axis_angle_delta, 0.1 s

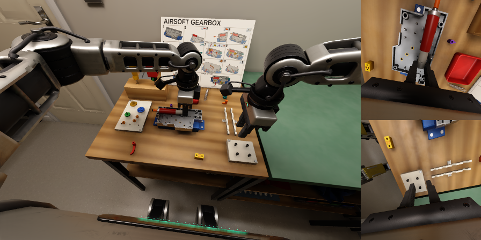R 360 -160 102, 0 0 -100, 100 -2 0, 29. L 454 23 63, 0 0 -100, 100 -1 0, 18. Base. Head 6 52. Camera 115 8 437, 61 6 -79, 11 -99 0

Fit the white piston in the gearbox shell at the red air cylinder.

right position: 0.0 0.0 0.0
left position: 0.0 0.2 0.0; rotation: 0.93 0.37 0.02 0.1; gripper: 1.2
base: 0.0 0.0 0.0
